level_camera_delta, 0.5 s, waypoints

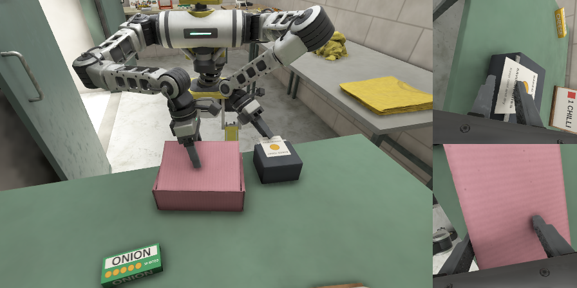R -60 419 481, 21 97 -12, -2 -12 -99, 76. L 163 454 614, 60 63 -49, 10 -67 -73, 27. Base. Camera 537, -1 62 78, 100 2 0

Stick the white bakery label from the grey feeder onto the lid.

R500522506508500500524 L502486488501500499473 B500500500
